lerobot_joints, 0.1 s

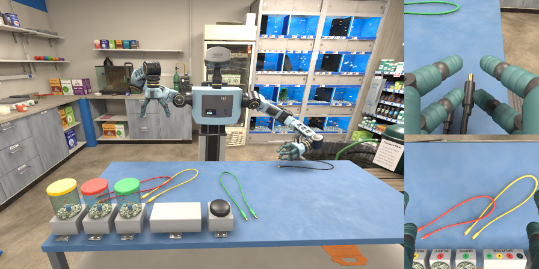R joints 8 110 21 118 -58 104 125, 336 -344 1165, 0 0 -100, 0 100 0, 112, tips 19 -66 131, 19 66 131, -19 66 131, -19 -66 131. L joints -31 60 22 91 135 -90 -12, 338 351 925, 10 -94 -33, -99 -11 -1, 15, tips 19 15 131, 19 -16 131, -19 -14 130, -19 8 128. Torso joints 702. Base. Camera 1284 -151 1411, -93 5 -35, 5 100 1
{"right_j1.pos": 7.9, "right_j2.pos": 109.9, "right_j3.pos": 20.9, "right_j4.pos": 118.1, "right_j5.pos": -57.8, "right_j6.pos": 104.4, "right_j7.pos": 124.6, "right_grip.pos": 100, "right_thumb_x.pos": 18.6, "right_thumb_y.pos": -65.9, "right_thumb_z.pos": 131.1, "right_index_x.pos": 18.6, "right_index_y.pos": 65.7, "right_index_z.pos": 131.2, "right_middle_x.pos": -18.6, "right_middle_y.pos": 65.7, "right_middle_z.pos": 131.2, "right_ring_x.pos": -18.6, "right_ring_y.pos": -65.8, "right_ring_z.pos": 131.2, "left_j1.pos": -30.8, "left_j2.pos": 60.4, "left_j3.pos": 21.9, "left_j4.pos": 90.6, "left_j5.pos": 134.8, "left_j6.pos": -90.1, "left_j7.pos": -12.2, "left_grip.pos": 13, "left_thumb_x.pos": 18.6, "left_thumb_y.pos": 15.1, "left_thumb_z.pos": 131.0, "left_index_x.pos": 18.6, "left_index_y.pos": -15.8, "left_index_z.pos": 130.8, "left_middle_x.pos": -18.6, "left_middle_y.pos": -14.3, "left_middle_z.pos": 130.0, "left_ring_x.pos": -18.6, "left_ring_y.pos": 8.4, "left_ring_z.pos": 128.0, "t1.pos": 702.0, "forward.pos": 0.0, "left.pos": 0.0, "turn_left.pos": 0.0}

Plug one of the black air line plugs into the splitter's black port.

{"right_j1.pos": 7.8, "right_j2.pos": 109.9, "right_j3.pos": 20.9, "right_j4.pos": 118.0, "right_j5.pos": -57.8, "right_j6.pos": 104.3, "right_j7.pos": 124.6, "right_grip.pos": 100, "right_thumb_x.pos": 18.6, "right_thumb_y.pos": -65.8, "right_thumb_z.pos": 131.2, "right_index_x.pos": 18.6, "right_index_y.pos": 65.7, "right_index_z.pos": 131.2, "right_middle_x.pos": -18.6, "right_middle_y.pos": 65.7, "right_middle_z.pos": 131.2, "right_ring_x.pos": -18.6, "right_ring_y.pos": -65.7, "right_ring_z.pos": 131.2, "left_j1.pos": -31.5, "left_j2.pos": 60.4, "left_j3.pos": 27.5, "left_j4.pos": 98.6, "left_j5.pos": 135.4, "left_j6.pos": -79.8, "left_j7.pos": -0.2, "left_grip.pos": 13, "left_thumb_x.pos": 18.6, "left_thumb_y.pos": 15.9, "left_thumb_z.pos": 131.3, "left_index_x.pos": 18.6, "left_index_y.pos": -16.7, "left_index_z.pos": 131.1, "left_middle_x.pos": -24.6, "left_middle_y.pos": -1.0, "left_middle_z.pos": 124.0, "left_ring_x.pos": -17.1, "left_ring_y.pos": -3.8, "left_ring_z.pos": 121.7, "t1.pos": 702.0, "forward.pos": 0.0, "left.pos": -0.1, "turn_left.pos": 0.0}
